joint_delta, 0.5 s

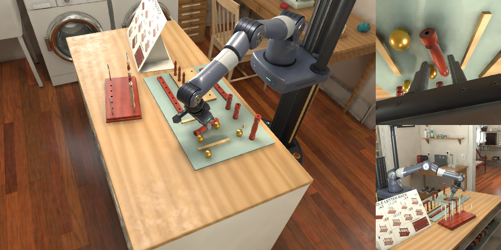R joints -23 81 24 2 102 6, 587 234 46, -41 -14 -90, 30 -95 1, 36. Torso joints 575. Base. Camera 1029 966 891, -32 -63 -71, -91 41 4

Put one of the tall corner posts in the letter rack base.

R500498525500476500500 B500500500
